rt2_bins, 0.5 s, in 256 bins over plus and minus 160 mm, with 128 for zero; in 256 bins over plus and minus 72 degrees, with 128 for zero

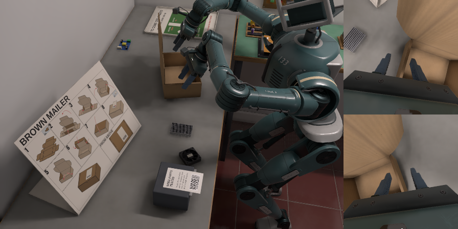R 518 -237 106, 50 3 -86, -2 -100 -5, 53. L 484 25 102, 48 8 -87, 22 -98 3, 52. Base. Camera 507 1119 946, 1 -73 -69, -100 -3 1

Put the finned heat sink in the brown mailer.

0 116 76 142 141 159 69 23 89 187 141 117 165 176 5 128 128 128
